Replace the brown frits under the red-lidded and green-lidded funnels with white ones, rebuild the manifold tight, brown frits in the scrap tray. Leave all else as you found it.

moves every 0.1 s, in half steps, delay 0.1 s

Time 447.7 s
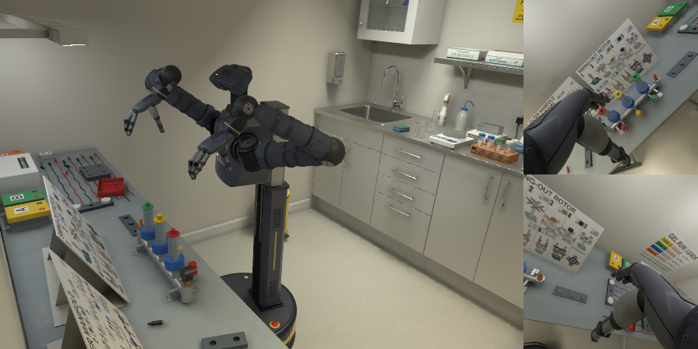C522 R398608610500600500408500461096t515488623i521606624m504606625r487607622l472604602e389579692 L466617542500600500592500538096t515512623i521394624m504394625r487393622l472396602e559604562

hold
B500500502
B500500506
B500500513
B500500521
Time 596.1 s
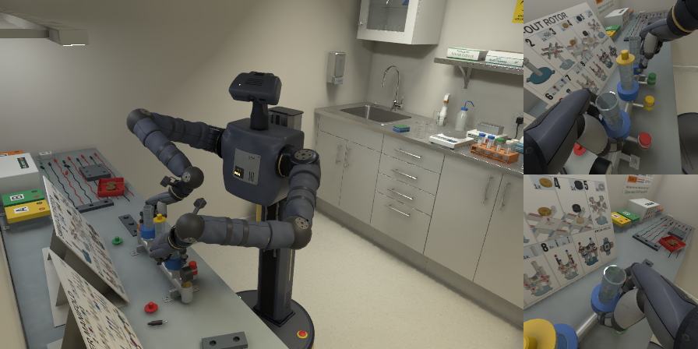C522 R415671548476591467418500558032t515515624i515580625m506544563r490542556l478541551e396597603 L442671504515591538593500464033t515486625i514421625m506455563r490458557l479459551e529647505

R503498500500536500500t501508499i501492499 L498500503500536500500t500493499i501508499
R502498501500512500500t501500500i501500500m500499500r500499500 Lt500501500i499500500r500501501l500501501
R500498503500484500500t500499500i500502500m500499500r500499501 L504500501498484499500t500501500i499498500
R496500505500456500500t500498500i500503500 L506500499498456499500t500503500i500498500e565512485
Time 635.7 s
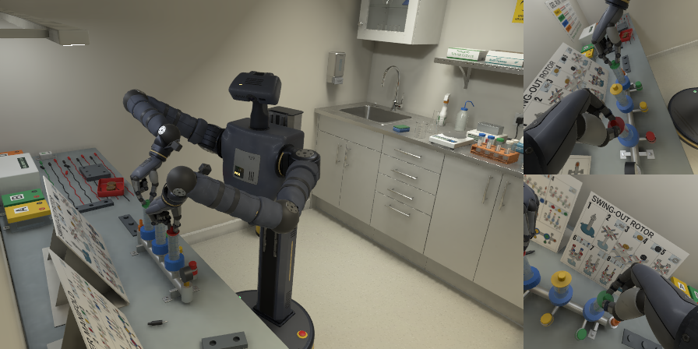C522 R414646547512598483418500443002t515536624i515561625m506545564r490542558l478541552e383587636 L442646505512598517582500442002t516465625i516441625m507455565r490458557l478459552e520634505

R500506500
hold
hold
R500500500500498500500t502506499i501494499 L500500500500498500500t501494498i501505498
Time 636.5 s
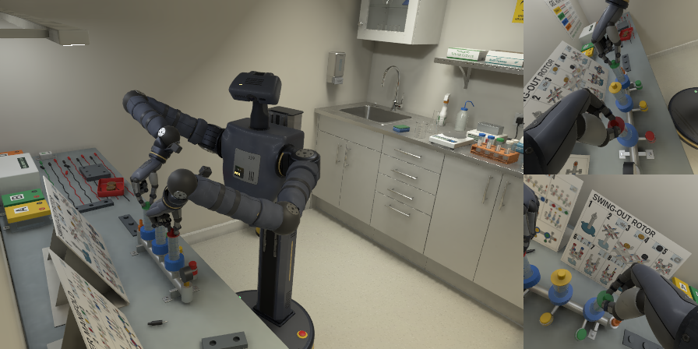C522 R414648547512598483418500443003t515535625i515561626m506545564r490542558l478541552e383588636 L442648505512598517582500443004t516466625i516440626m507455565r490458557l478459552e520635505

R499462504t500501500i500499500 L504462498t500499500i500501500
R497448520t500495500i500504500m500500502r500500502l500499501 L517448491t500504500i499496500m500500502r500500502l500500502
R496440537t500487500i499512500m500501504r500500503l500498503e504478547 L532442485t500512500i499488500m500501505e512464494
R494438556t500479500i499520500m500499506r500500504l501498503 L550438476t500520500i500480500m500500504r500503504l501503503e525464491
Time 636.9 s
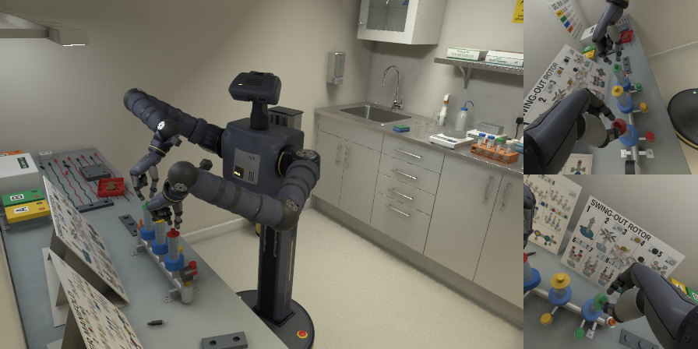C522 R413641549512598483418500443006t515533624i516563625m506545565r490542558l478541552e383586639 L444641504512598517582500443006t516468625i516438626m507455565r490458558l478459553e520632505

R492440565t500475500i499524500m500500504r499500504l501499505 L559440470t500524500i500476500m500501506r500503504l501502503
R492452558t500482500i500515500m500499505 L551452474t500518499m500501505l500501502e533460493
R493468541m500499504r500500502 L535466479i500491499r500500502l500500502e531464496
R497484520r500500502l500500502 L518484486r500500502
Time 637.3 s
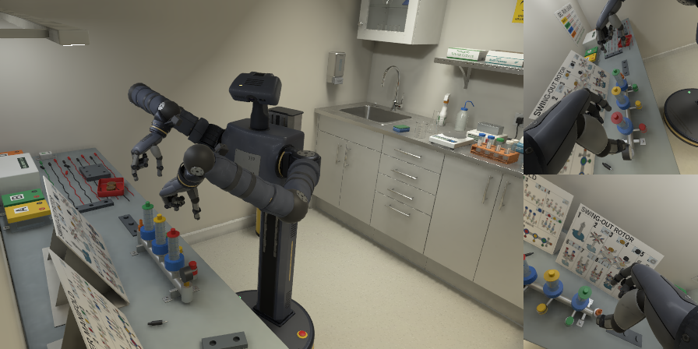C522 R412629561511598483418499443045t515507625i514589625m506544571r490541563l479539558e383584653 L455629499512598517582500443044t515493625i515412626m507457572r490461563l479461556e526624503

Lm500500501l500500502
Ri500501500r500499501 Lr500499502
Rr500499501 L500500500l501500502
Ll501500501
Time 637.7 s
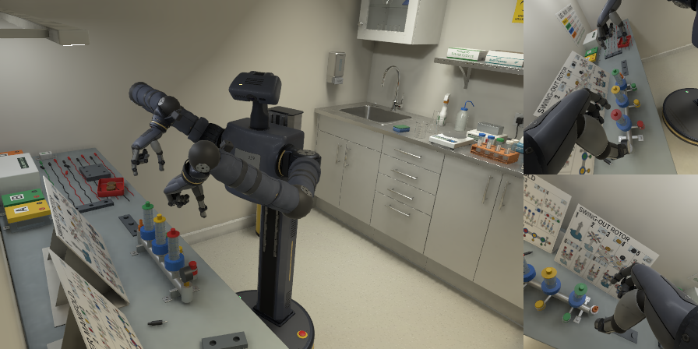C522 R411627564512598483418500443049t515503624i515590625m506543574r490541565l479539560e383583656 L457627497512598517582500443049t516497624i515409625m507457574r490461565l478461558e528621503

hold
hold
hold
hold
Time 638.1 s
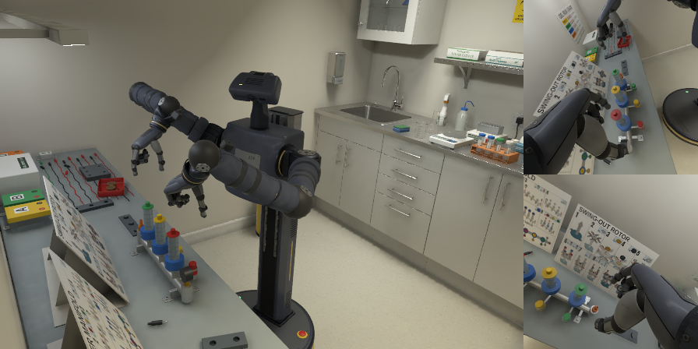C522 R411627564512598483418500443049t515503624i515591625m506543574r490540566l479539560e383583656 L457626497512598517582500443049t515497624i515409625m507457574r490460566l479461559e528621503

hold
hold
hold
hold
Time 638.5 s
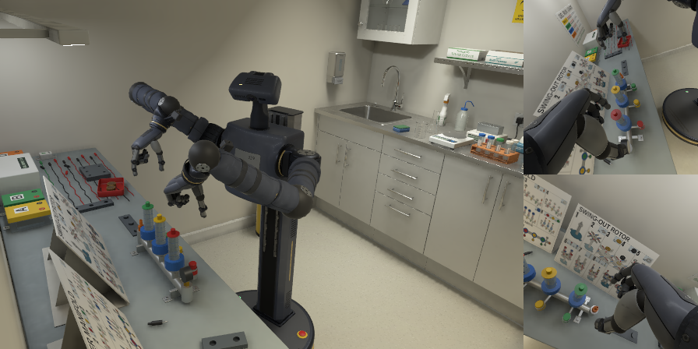C522 R411627564512598483418500443049t515503624i515591625m506543574r490540566l479539560e383583656 L457626497512598517582500443049t515497624i515409625m507457574r490460566l479461559e528621503

hold
hold
hold
hold
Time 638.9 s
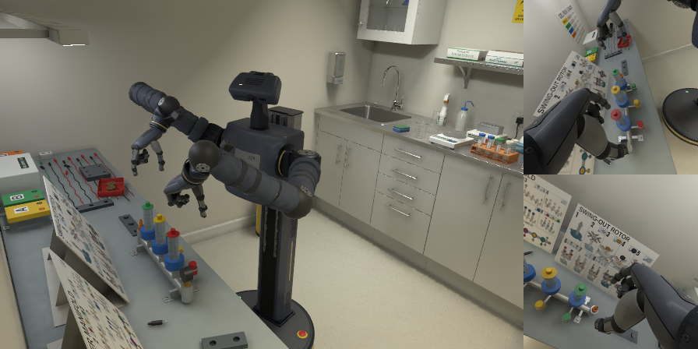C522 R411627564512598483418500443049t515503624i515591625m506543574r490540566l479539560e383583656 L457626497512598517582500443049t515497624i515409625m507457574r490460566l479461559e528621503

done
